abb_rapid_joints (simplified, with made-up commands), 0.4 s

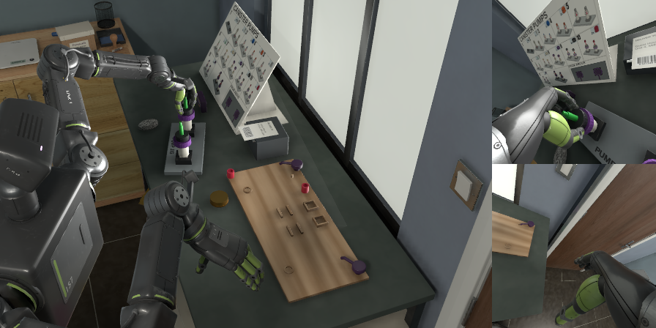R joints 107 19 -76 110 -106 103 -93, 426 -2 281, 0 0 -100, 100 0 0, 96, tips 15 -12 123, 21 106 124, 4 106 125, -13 107 122, -28 104 102. L joints 54 128 -83 92 83 -38 47, 148 763 121, -1 0 -100, -37 -93 0, 33, tips 15 -24 124, 23 -74 125, 4 -71 125, -13 -67 122, -28 -68 109. Torso joints 417. Base. Camera 565 -705 1183, -11 75 -65, 99 15 0
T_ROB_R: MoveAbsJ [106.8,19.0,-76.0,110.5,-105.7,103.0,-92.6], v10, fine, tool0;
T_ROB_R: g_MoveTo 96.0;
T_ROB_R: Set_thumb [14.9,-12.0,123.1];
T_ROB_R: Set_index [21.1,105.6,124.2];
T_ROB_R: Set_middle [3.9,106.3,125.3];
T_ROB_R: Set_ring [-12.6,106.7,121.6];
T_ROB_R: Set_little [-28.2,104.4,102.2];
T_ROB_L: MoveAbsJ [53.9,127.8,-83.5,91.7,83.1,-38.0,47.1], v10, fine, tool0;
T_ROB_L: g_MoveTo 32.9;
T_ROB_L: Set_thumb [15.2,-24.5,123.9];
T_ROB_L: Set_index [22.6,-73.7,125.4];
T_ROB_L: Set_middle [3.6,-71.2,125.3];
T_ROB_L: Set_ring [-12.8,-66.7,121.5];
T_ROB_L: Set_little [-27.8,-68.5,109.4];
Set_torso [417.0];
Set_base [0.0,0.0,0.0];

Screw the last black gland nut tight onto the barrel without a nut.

T_ROB_R: MoveAbsJ [106.9,18.9,-76.1,110.4,-105.7,103.0,-92.7], v10, fine, tool0;
T_ROB_L: MoveAbsJ [55.8,127.9,-84.8,90.6,87.4,-36.0,38.0], v20, fine, tool0;
T_ROB_L: g_MoveTo 18.4;
T_ROB_L: Set_thumb [18.9,-62.9,107.9];
T_ROB_L: Set_index [20.7,-48.9,118.3];
T_ROB_L: Set_middle [4.9,-58.4,121.0];
T_ROB_L: Set_ring [-12.8,-67.5,121.6];
T_ROB_L: Set_little [-27.7,-69.0,109.3];
Set_base [-0.1,-0.1,0.0];
